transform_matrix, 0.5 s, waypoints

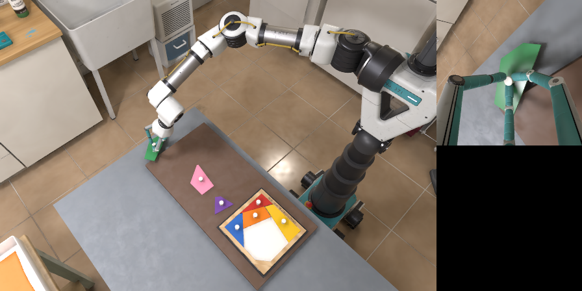R 576 -637 49, 21 -33 -92, -26 89 -38, 11, tips 0 -12 199, 9 5 199, -11 6 199. Base. Camera 881 90 1233, -36 -38 -85, -73 69 0
matrix: -0.943 -0.260 0.206 0.576 -0.318 0.889 -0.331 -0.637 -0.097 -0.378 -0.921 0.049; gripper: 0.011; thumb: 0.000 -0.012 0.199; index: 0.009 0.005 0.199; middle: -0.011 0.006 0.199
base: 0.000 0.000 0.000

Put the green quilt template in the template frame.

matrix: -0.944 -0.260 0.206 0.576 -0.317 0.889 -0.331 -0.638 -0.097 -0.377 -0.921 0.065; gripper: 0.000; thumb: 0.000 -0.003 0.196; index: -0.004 -0.003 0.193; middle: 0.003 -0.001 0.194
